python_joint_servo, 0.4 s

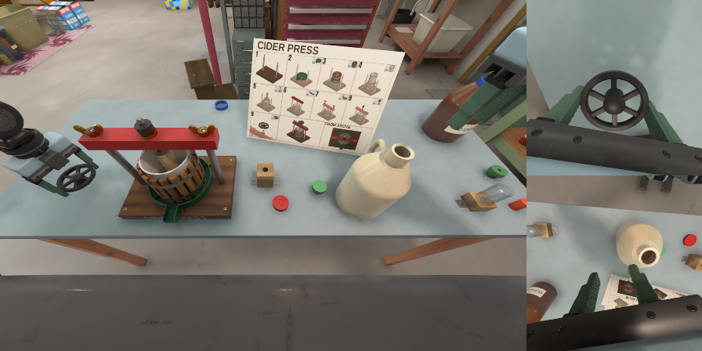R joints 147 64 -94 108 108 -105 28, 452 -347 1050, 0 0 -100, -30 95 0, 46. L joints -43 106 57 91 95 -74 -96, 481 520 819, 0 0 -100, 94 -35 0, 88. Torso joints 361. Base. Head 0 56. Camera 201 0 1249, 56 0 -83, 0 -100 0
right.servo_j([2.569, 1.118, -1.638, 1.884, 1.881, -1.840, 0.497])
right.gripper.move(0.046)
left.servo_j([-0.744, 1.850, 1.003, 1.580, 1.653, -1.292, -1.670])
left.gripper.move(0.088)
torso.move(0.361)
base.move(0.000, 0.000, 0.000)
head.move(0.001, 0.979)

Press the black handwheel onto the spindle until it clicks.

right.servo_j([2.566, 1.119, -1.640, 1.885, 1.880, -1.837, 0.496])
left.servo_j([-0.600, 1.826, 1.132, 1.637, 1.678, -1.554, -1.604])
left.gripper.move(0.078)
torso.move(0.362)
head.move(-0.001, 0.979)
